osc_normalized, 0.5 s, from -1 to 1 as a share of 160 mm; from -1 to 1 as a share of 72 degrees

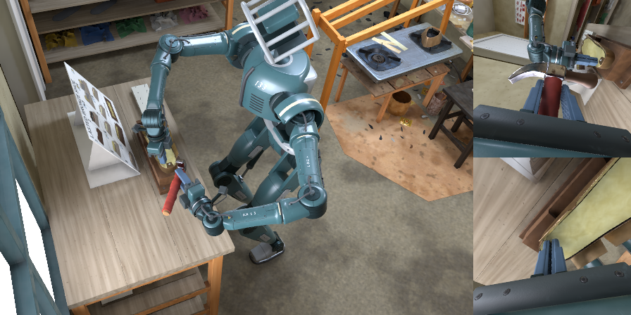R 481 44 104, -10 7 -99, -56 -83 0, 3. L 483 244 251, 17 -99 -1, 0 1 -100, 30. Base. Camera 763 1140 1476, -30 -57 -77, -91 40 7

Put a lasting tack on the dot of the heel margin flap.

[-0.009, -0.015, -0.007, 0.000, 0.005, 0.000, 0.77, 0.000, 0.000, 0.000, 0.000, 0.000, 0.000, 0.99, 0.000, 0.000, 0.000]
